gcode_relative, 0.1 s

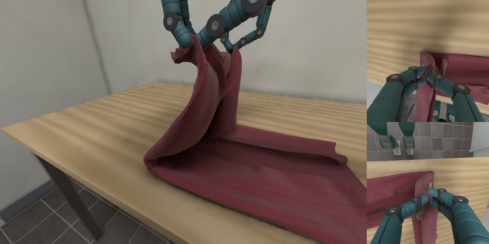R 348 100 229, 0 27 -96, 1 96 27, 0, tips 0 -6 141, 12 6 144, -12 7 144. L 576 90 226, -2 26 -96, -1 -96 -26, 0, tips 0 5 141, 12 -8 145, -12 -6 144. Base. Head 26 29. Camera 187 39 217, 79 38 -48, 43 -90 0

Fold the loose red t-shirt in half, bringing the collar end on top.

M100 (base) 0.0 -0.7 0.0
